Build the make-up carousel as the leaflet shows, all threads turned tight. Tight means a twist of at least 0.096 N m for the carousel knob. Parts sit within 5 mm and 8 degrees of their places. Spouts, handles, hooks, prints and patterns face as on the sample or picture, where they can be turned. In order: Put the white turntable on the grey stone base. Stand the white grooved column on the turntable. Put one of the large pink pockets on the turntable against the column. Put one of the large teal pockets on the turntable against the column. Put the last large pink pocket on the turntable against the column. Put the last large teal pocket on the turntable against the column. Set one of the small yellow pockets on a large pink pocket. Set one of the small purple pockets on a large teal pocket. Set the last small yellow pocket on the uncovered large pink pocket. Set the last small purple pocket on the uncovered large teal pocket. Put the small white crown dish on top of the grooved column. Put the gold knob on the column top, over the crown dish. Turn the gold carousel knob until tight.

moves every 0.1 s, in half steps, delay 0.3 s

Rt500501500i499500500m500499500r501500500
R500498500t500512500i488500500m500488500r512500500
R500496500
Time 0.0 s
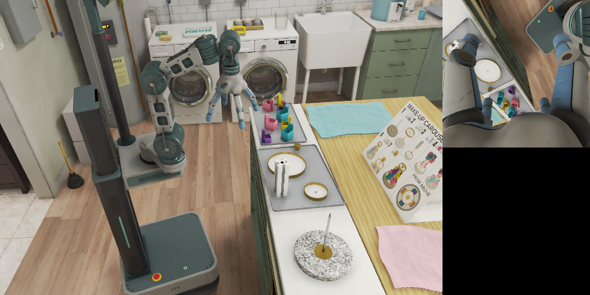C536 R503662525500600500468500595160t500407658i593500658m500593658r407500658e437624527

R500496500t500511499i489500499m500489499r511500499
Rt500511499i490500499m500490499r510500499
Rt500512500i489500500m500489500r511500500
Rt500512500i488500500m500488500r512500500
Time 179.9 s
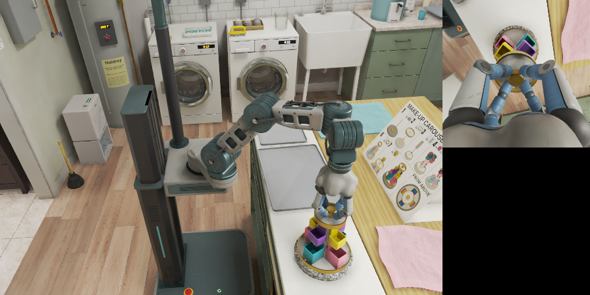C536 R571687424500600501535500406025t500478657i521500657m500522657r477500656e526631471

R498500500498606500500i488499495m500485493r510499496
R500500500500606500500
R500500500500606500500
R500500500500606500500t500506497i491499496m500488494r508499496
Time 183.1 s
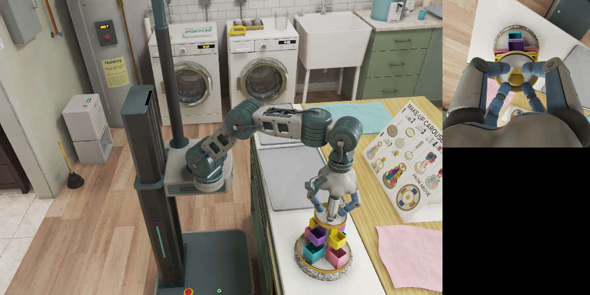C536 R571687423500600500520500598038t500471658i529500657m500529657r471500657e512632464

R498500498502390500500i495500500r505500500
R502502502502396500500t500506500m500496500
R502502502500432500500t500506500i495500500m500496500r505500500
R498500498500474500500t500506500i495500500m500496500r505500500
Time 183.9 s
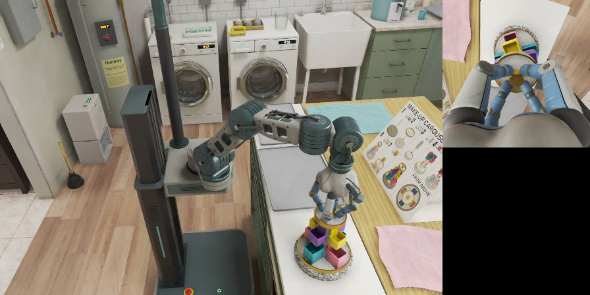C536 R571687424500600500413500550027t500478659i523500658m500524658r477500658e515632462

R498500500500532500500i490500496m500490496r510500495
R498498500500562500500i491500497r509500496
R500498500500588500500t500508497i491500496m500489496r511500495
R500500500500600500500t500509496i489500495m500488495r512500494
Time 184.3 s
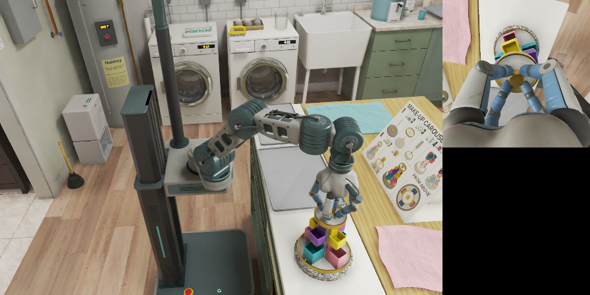C536 R571688424500600500417500556025t500479657i522500657m500523657r478500657e515631462

R500500502500602500500t500510496i487500494m500487494r513500494
R500500502500604500500
R500500500498604500500e490512503
R500498502500602500500
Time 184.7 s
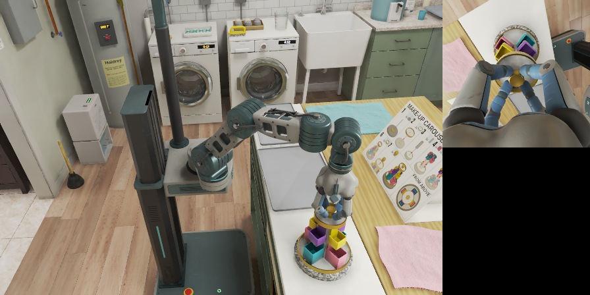C536 R571688424500600500468500595025t500479657i522500657m500523657r478500657e513631463

R500498500500602500500
R502500500500602500500
R502500500500602500500e521500513
R502500500500602500500
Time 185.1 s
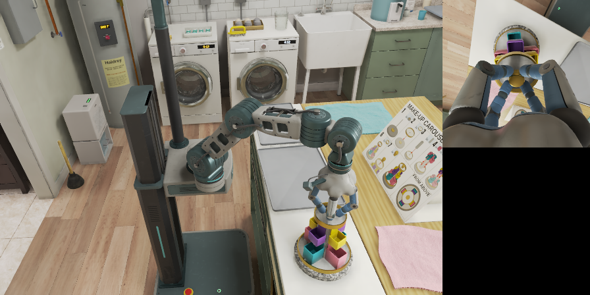C536 R571688424500600500544500590025t500480658i522500657m500523657r478500657e512632465

R502500500498602500500
R502500500498602500500
R502500500500602500500
R502500498500602500500
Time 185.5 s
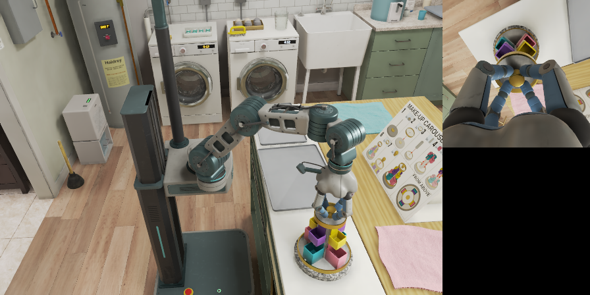C536 R571688424500600501594500534025t500479658i522500657m500523657r478500657e516632467

R502500498498602500500
R502500498498602500500
R502500498500602500500
R502500498500602500500
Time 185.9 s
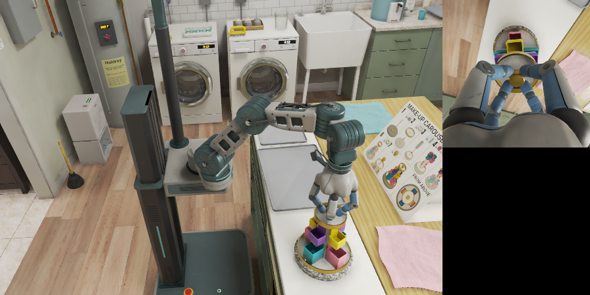C536 R571688424500600501591500459025t500479658i522500657m500523657r478500657e521632469

R502500498498602502500
R502500496498602502500
R500500496500600500500
R500500496500588500500
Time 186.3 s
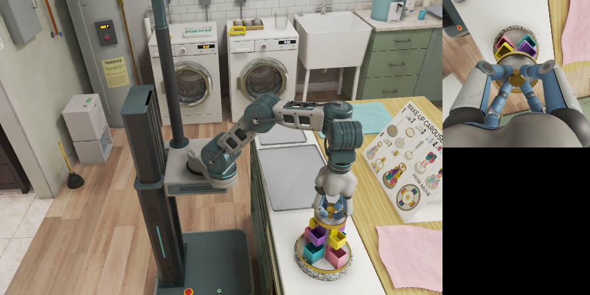C536 R571688424500600501537500407025t500479658i522500657m500523657r478500657e526632471

R500500496498574500500
R500500498498568500500
R500500498500566500500
R498500498500566502500
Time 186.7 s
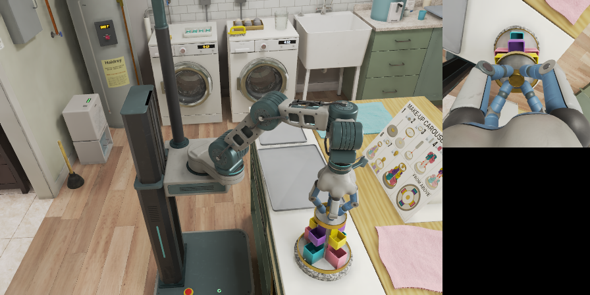C536 R571688424500600501469501405025t500479658i522500657m500523657r478500657e531632473

R498500498500566502500
R498500498498566500500
R498500498498564500500
R498500498500566500500
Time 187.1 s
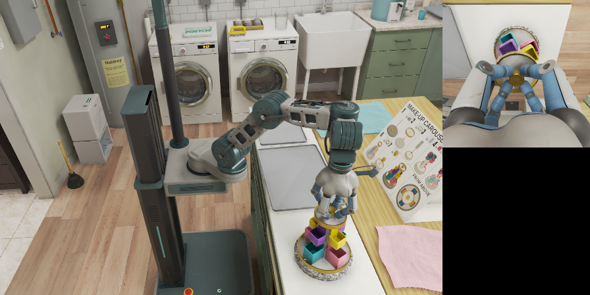C536 R571688424500600500427500432025t500479658i522500657m500523657r478500657e533631475

R498500498500562500500
R498500498500540500500
R498500498500516500500
hold
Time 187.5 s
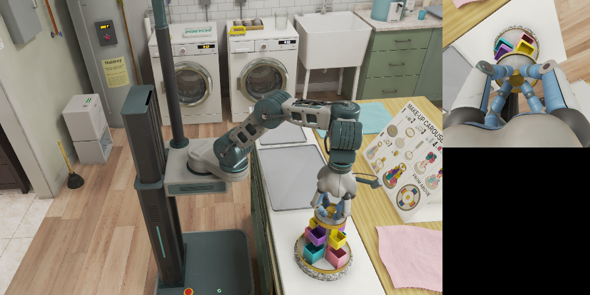C536 R571688424500600500403500474025t500479658i522500657m500523657r478500657e534632476

hold
R498500500500514500500i488500495r513500494
R498500500500532500500
R498500498500548500500
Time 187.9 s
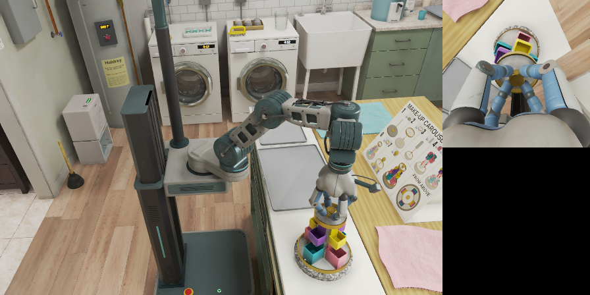C536 R571688424500600500401500487025t500479658i522500657m500523657r478500657e535632476

R498500500500560500500
R498500500500568502500
R498500500500570502500
R498500500500568500500
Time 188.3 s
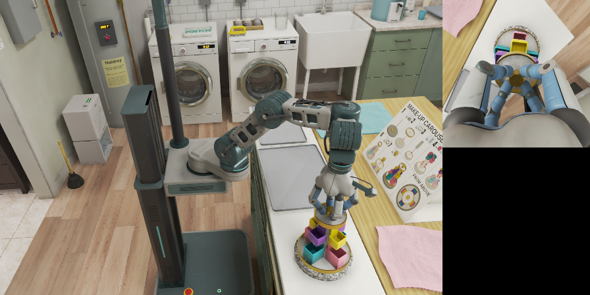C536 R571688424501600500401501514025t500479658i522500657m500523657r478500657e535632476

R498500500500568500500
R498500500500568500500
R498500500500568500500
R498500500500570500500
